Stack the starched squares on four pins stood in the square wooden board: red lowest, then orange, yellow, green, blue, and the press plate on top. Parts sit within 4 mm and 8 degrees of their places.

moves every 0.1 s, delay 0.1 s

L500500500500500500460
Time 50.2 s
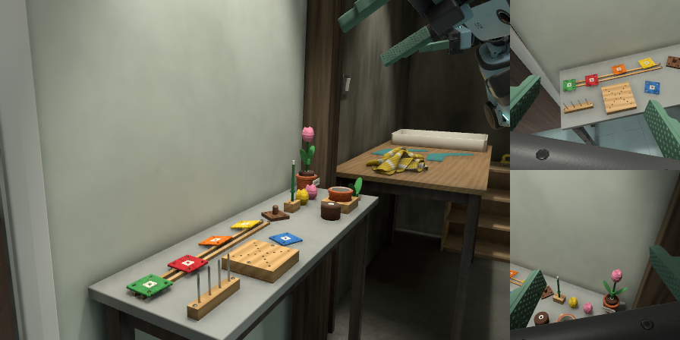C512 R612470551403517519514470594110e699519578 L538487404430553548569533564110e575503315

L493506501503500499460
L482515502507500497460
L472523502510501495460
L466528502512501494460
L464532503513500493460
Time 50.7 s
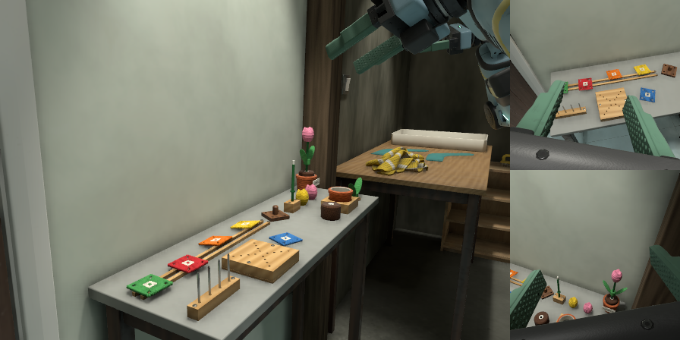C512 R612470551403517519514470594110e699519578 L527495404434550556572520567048e573518316

L463533504513500493467
L463534505513500492500
L464534505513500491500
L465535505512500490500
L466536506510499490500
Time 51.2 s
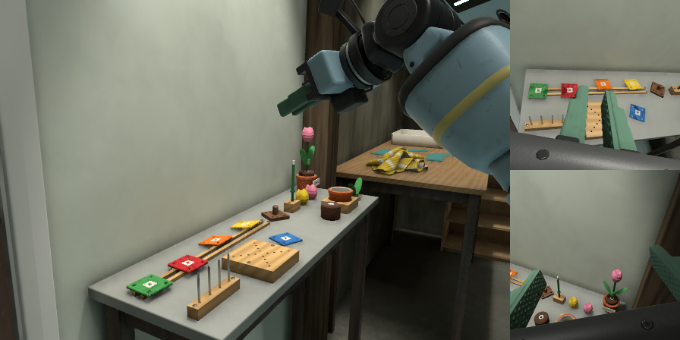C512 R612470551403517519514470594110e699519578 L508514407442545568573491568015e574536319

L468538506507498489500
L469539507505497488500
L472540508502496488500
L476541508498494488500e485494509
L480540507494493488500e481504516
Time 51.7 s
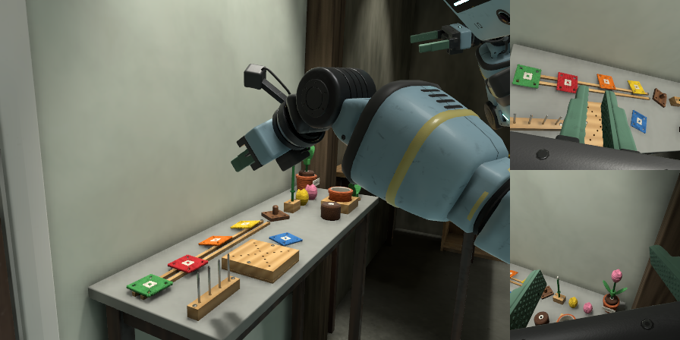C512 R613470551403517519514470594110e699519578 L492536411449553568564471571015e570534321

L484538507491492489500e480507519
L489534506488491491500e480509521
L493531505487491492500
L495527504486490493500
L496525504486490495500
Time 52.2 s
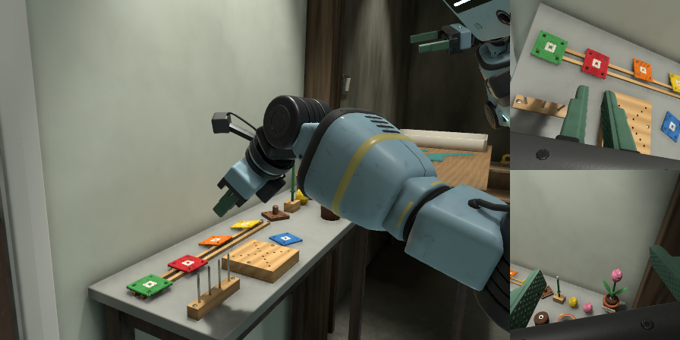C512 R612470551403517519514470594110e700519578 L486554414450574546546478586015e559540333

L497523504486491496500
L498521503486491496500
L499517502487491497500e487502520
L500514502489492498500
L500510501493495499500
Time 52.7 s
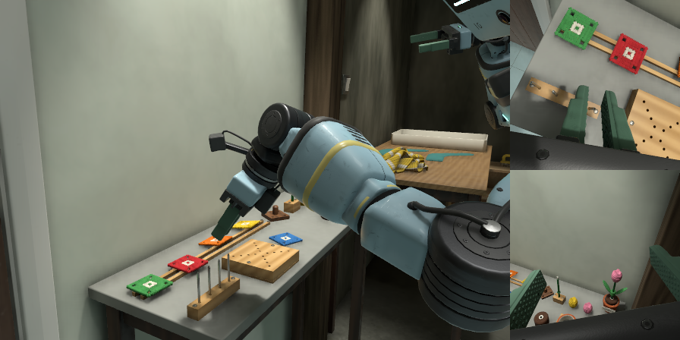C512 R612470551403517519514470594110e699519578 L485564416450585518531498595015e552543344

hold
hold
L501499500500500500500
hold
L500500500
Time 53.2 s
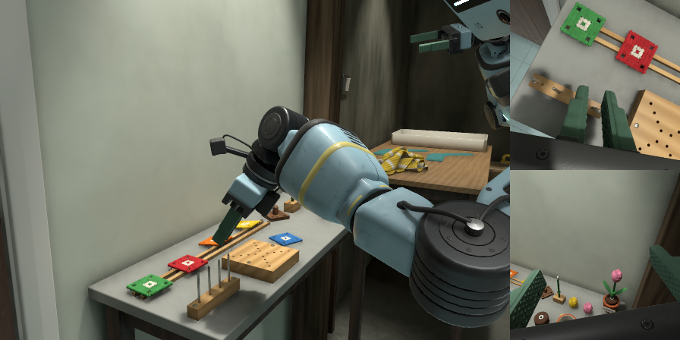C512 R612470551403517519514470594110e699519578 L485565416450585515529500596015e551543345

L502504501
L507511502
L508517502
L504520500
L501519500
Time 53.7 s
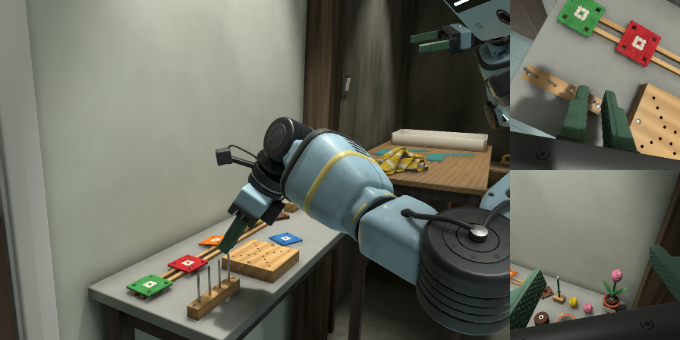C512 R613470551403516519514470594110e699519578 L487572416450585515529500596015e553545344

L500516500
L500510500
L500505500
hold
hold
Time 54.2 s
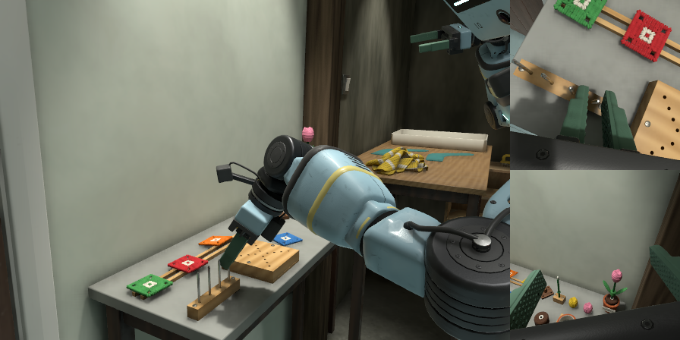C512 R612470551403517519514470594110e699519578 L487577416450585515529500596015e554547344

L501500501499500499485
L502499502
hold
L500498501
L500490500
L501481501
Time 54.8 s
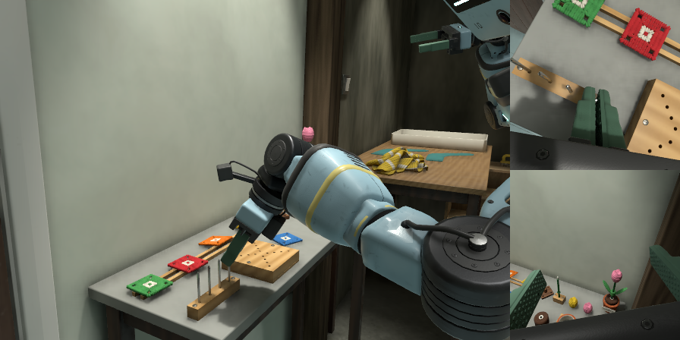C512 R612470551403517519514470594110e699519578 L488576417451586515529500596003e553547345

L504473507
L508472515
L513486528500500501500
L517501540
L518502546
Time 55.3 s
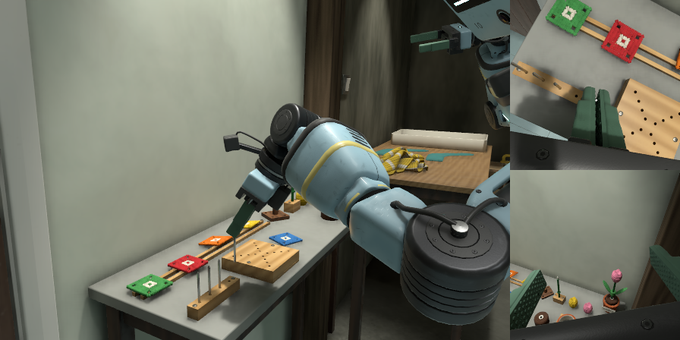C512 R613470551403516519514470594110e699519578 L492566426450585515529500596003e549547354

L517497546
L515497542500500501500e490502536
L514500537e491496528
L510506525501500501500e495497516
L506512514
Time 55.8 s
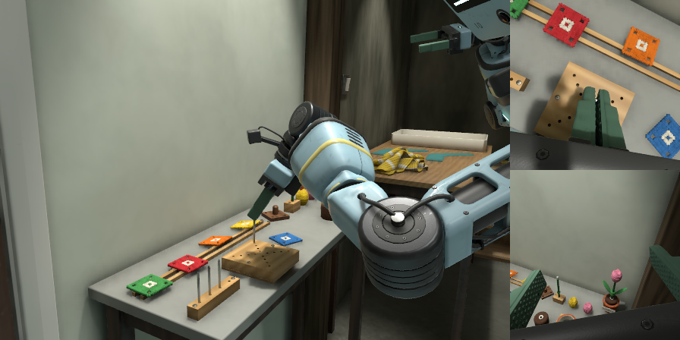C512 R612470551403517519514470594110e699519578 L500565448449585515529501596003e543548371

L502510505
hold
L500500500
hold
hold
L500502500
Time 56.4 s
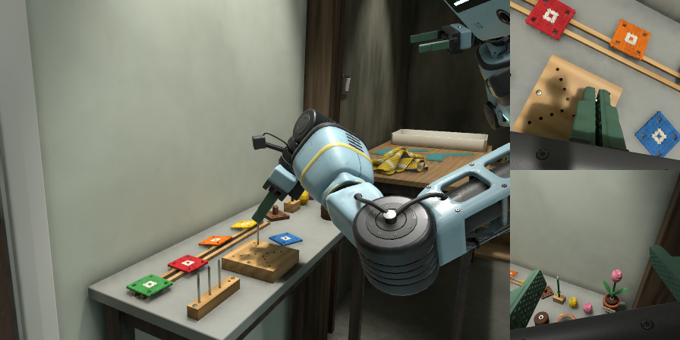C512 R612470551403517519514470594110e699519578 L501568450449584515529500596003e544549371

L500504500
L500506500
L500508499
L500510499
L500511500
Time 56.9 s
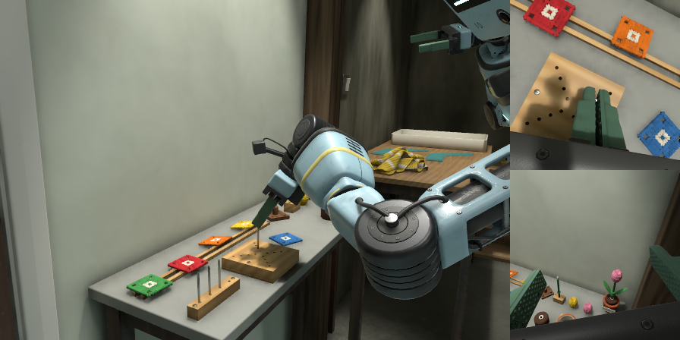C512 R612470551403517519514470594110e699519578 L501572450449584515529500596003e545551371

L500510500
L501508500
L500504500
hold
hold
hold
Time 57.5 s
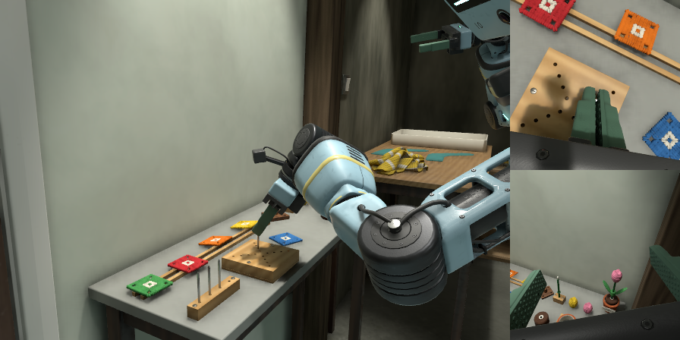C512 R613470551403516519514470594110e699519578 L501575450449584515529500596003e546552370

L500501500500500500513
hold
hold
hold
L500494500
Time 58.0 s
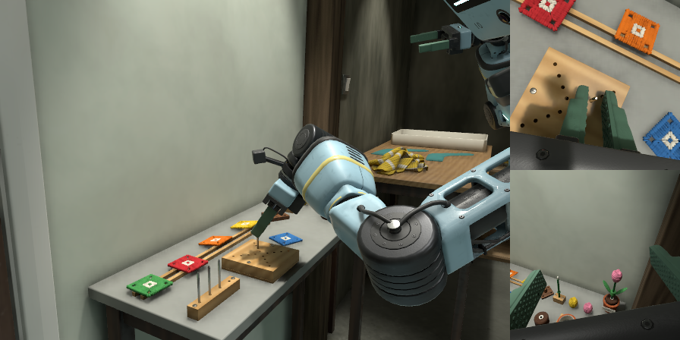C512 R612470551403517519514470594110e699519578 L501575450449584515529500596016e546552370

L500482500
L498473495
L493470485
L487476472
L482487461500500499500
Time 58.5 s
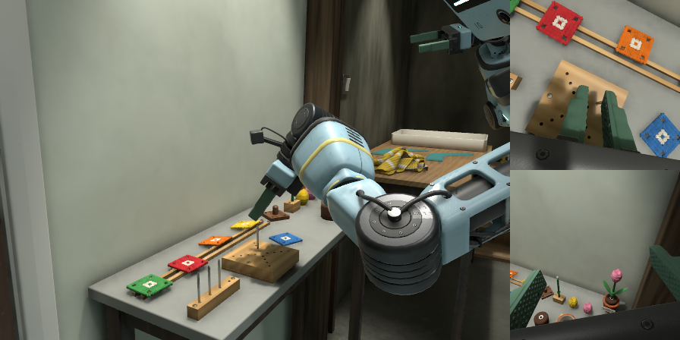C512 R613470551403516519514470594110e699519578 L498563444448584515529500596016e544546366

L478498456
L475503456
L476506457
L480510456500499499500
L485515460
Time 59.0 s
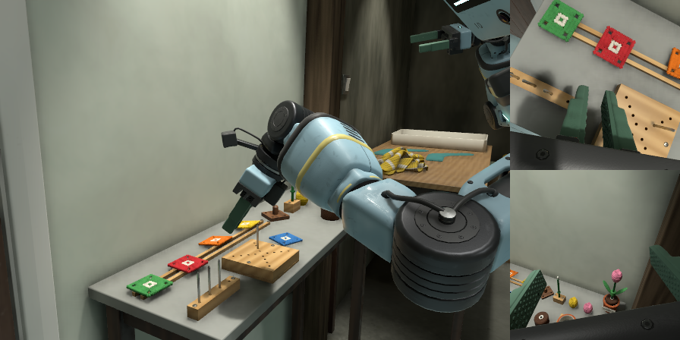C512 R612470551403516519514470594110e699519578 L486565420450585515529500596016e550542347

L491521470
L496524482
L499523493
L500516498
L501508500
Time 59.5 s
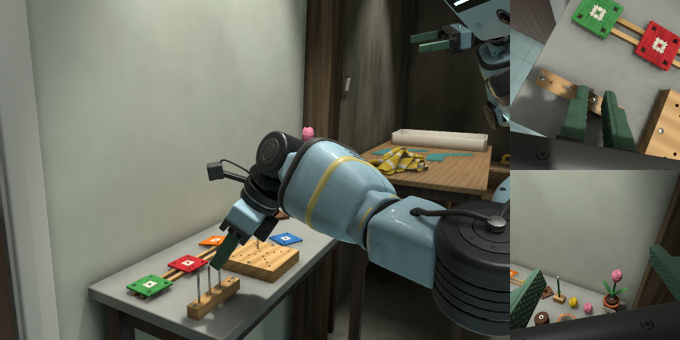C512 R612470551403517519514470594110e699519578 L484576411450585515528500596016e555542340

hold
hold
hold
L499499500499501500484
hold
L499500500
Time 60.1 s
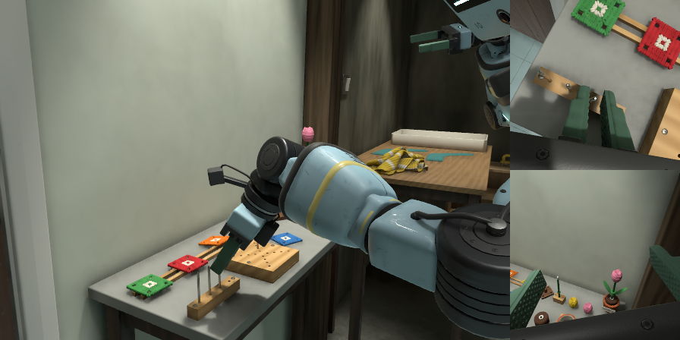C512 R612470551403517519514470594110e699519578 L484576411450585515529501596003e555542340

L499499500
L500491501
L500481501
L503472505
L508468510501500500500
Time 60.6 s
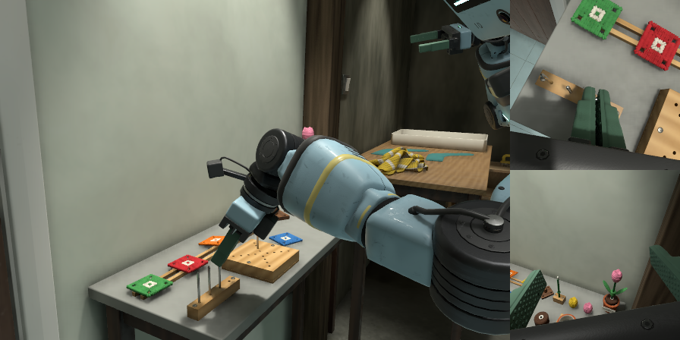C512 R612470551403517519514470594110e699519578 L484571411450586514529501596003e553540341

L517473521
L523482530
L527491537
L528498539500500501500
L526503540
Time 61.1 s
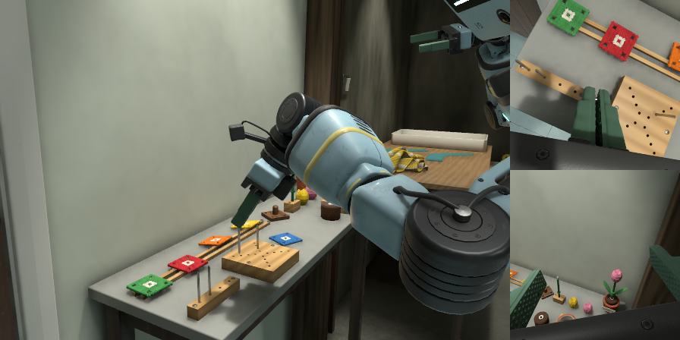C512 R612470551403517519514470594110e699519578 L497560428449585515529500596003e548543352

L525507539
L524510534
L522512527e496504518
L516515517e496497507
L510515509e499499501
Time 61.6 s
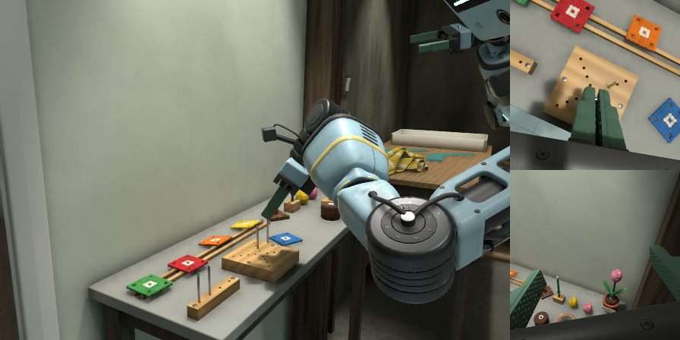C512 R612470551403517519514470594110e699519578 L508565444449585515529500596003e544546364

L504510503
hold
L500501500
L500500500500500501500
hold
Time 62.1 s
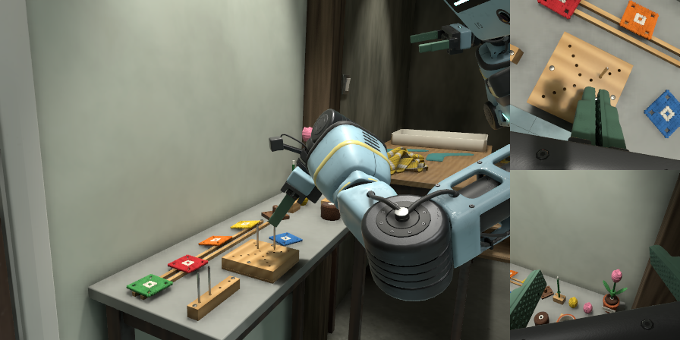C512 R612470551403517519514470594110e699519578 L509568445449585515529500596003e545547364

hold
L500502500
L500504500
L500506499
L500507499
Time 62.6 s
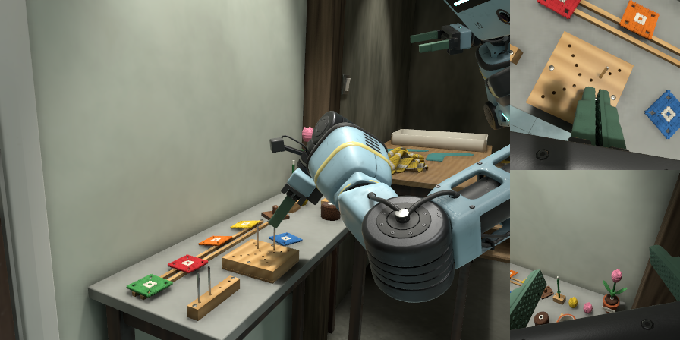C512 R612470551403517519514470594110e699519578 L509570445449584515529500596003e545548364

L500509500
L500511500
L500511500
L500508500
L500504500
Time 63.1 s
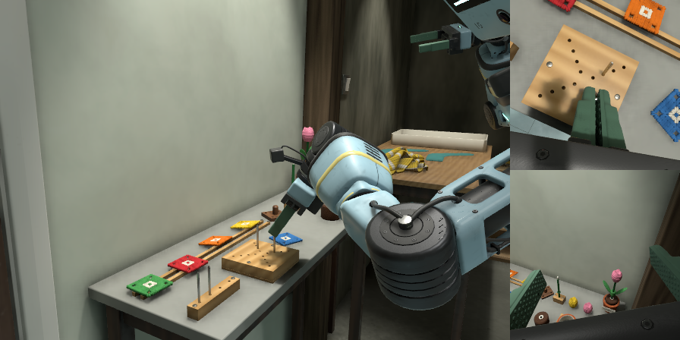C512 R612470551403517519514470594110e699519578 L509575445449584516529500596003e546549363

L500502500
hold
hold
L500502500500500500513
hold
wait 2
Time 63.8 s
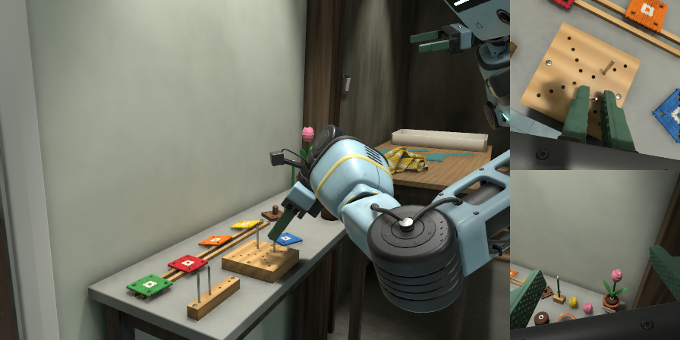C512 R612470551403517519514470594110e699519578 L509575445448584516529500596016e546550363

L500494500
L500483500
L497473497
L492467490500500499500
L484471480
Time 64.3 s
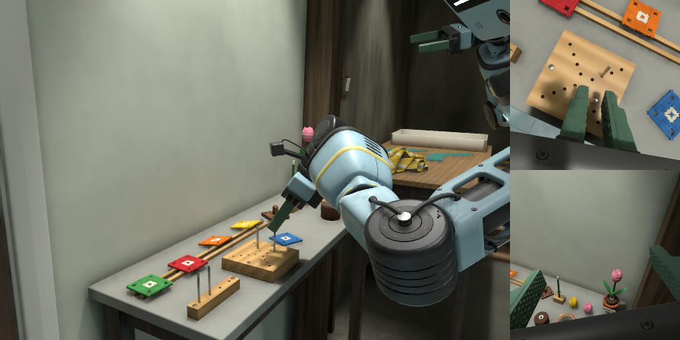C512 R612470551403516519514470594110e699519578 L508565443449584516529500596016e544545363

L477483469
L473493461
L472498459
L472502459
L473504460500500499500
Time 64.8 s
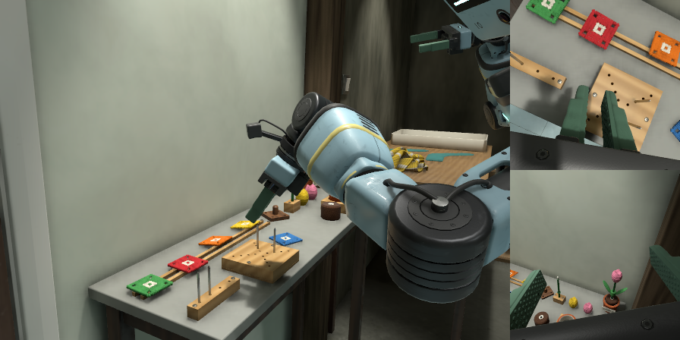C512 R612470551403516519514470594110e699519578 L494561424449585515529500596016e549538347

L472508460
L471512463
L476518470
L484524480
L491526489
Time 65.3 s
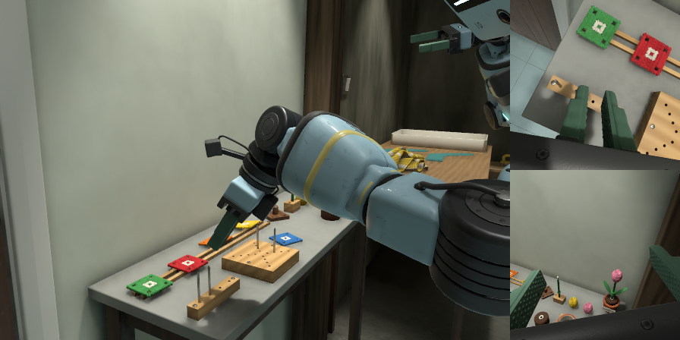C512 R612470551403516519514470594110e699519578 L482568407450585515529500596016e555536337

L496524496
L499517499
hold
hold
L501500501
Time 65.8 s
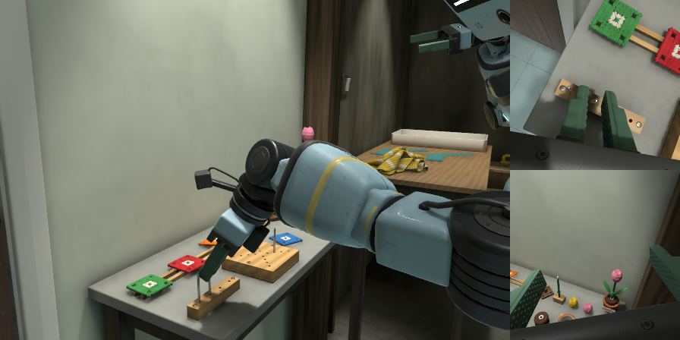C512 R612470551403517519514470594110e699519578 L480576405450585515529500596016e556538336

hold
L501501500500500499484e499498500
Le499498500
hold
L500500500499500500500
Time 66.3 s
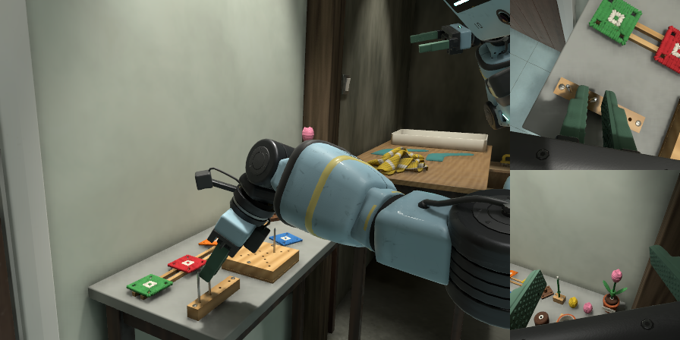C512 R612470551403517519514470594110e699519578 L481577405451586515529500596016e555537336

L500495500
L500486501
L501476504
L504470509
L509472520501500500500
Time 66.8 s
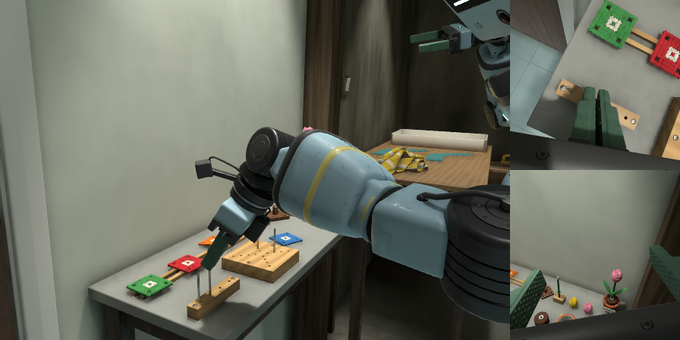C512 R612470551403516519514470594110e699519578 L481569406450586515529501596003e554536338

L513479533
L515486541500500501500
L515491545
L516494545
L518497544e487506534
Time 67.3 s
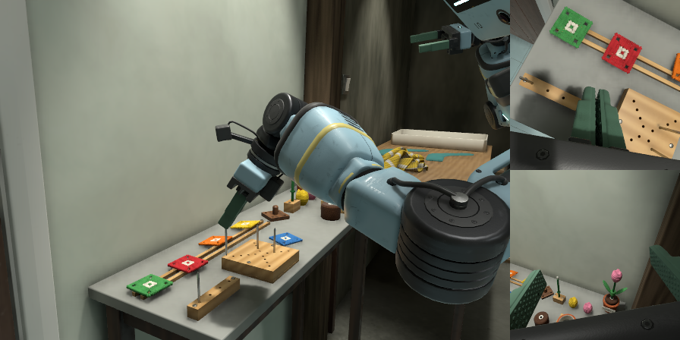C512 R612470551403517519514470594110e699519578 L488560426450585515529500596003e546539353

L519504539e491506529
L517513530500500501500
L512519519
L506522509
L502517503
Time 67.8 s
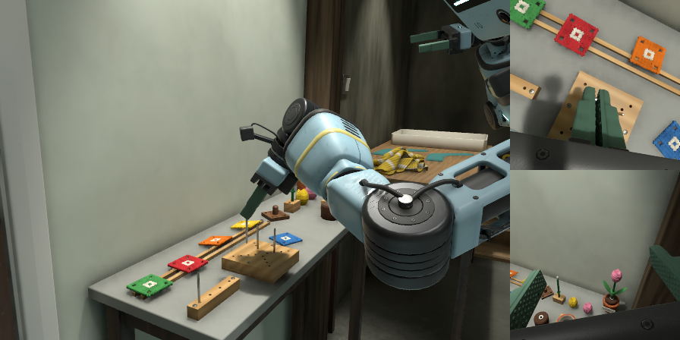C512 R612470551403517519514470594110e699519578 L496565442449585515529500596003e544544363

hold
hold
hold
L500502499
L499504499
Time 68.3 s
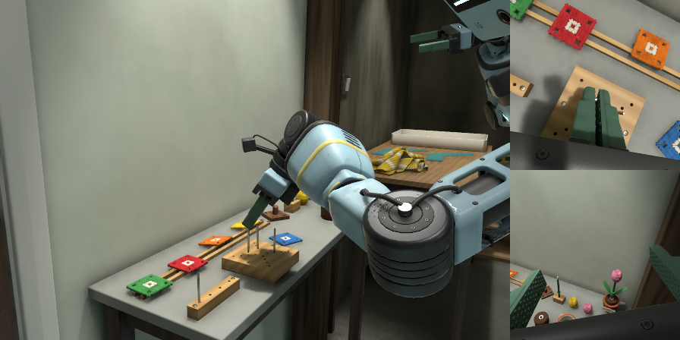C512 R612470551403516519514470594110e699519578 L496569442449585515529500596003e544545363

L499506499
L500507499
L500509500
L500511500500500501500
L500510500
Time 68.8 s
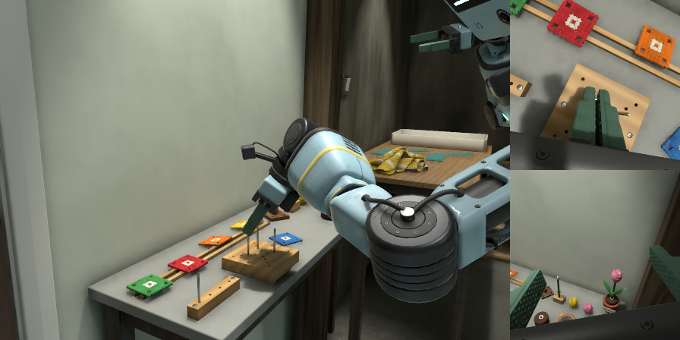C512 R612470551403517519514470594110e699519578 L496573442449584515529500596003e545547362

L500508500
L500505500
hold
hold
L500503499500500499513
hold
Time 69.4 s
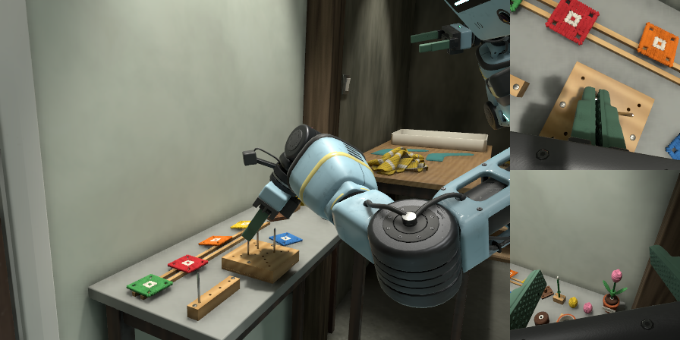C512 R613470551403516519514470594110e699519578 L496575442448584516529500596003e546547361

hold
hold
L500498501
L500488501
L499477499
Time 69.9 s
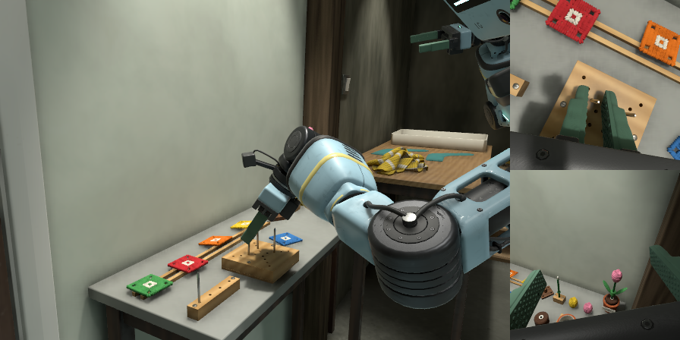C512 R612470551403517519514470594110e699519578 L496575442449584516529500596016e545547362

L494469492
L488468484
L481474473500500499500
L477483464
L477492459
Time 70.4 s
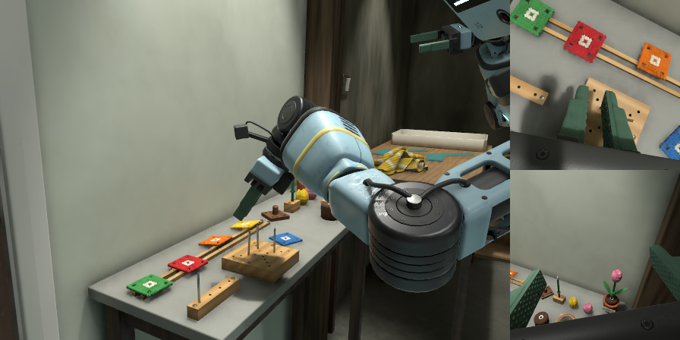C512 R612470551403516519514470594110e699519578 L490560433449585515529500596016e545539355

L479499456
L482504454
L484507455
L485511456500500499500
L487516460
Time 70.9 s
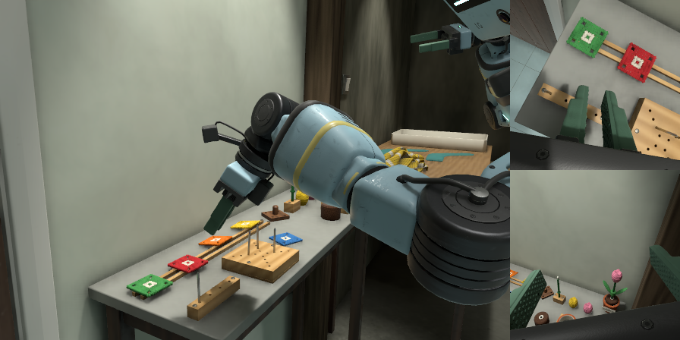C512 R612470551403516519514470594110e699519578 L480561409449585515529500596016e552534339

L491524472
L496531486
L499529496499500500500
L500522499
L500511500
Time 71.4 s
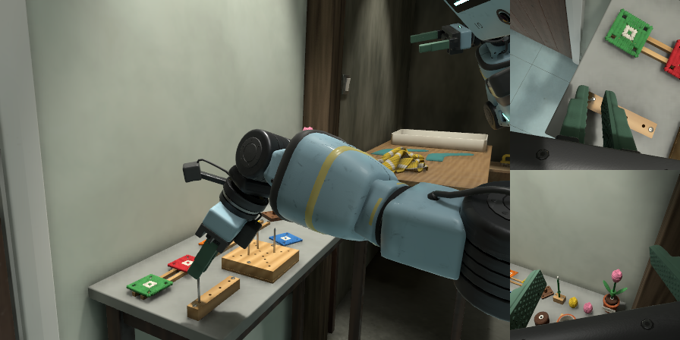C512 R612470551403517519514470594110e699519578 L477575399450585515529500596016e557536334

hold
L500500500
hold
L500500500500500500484
L500500501
hold
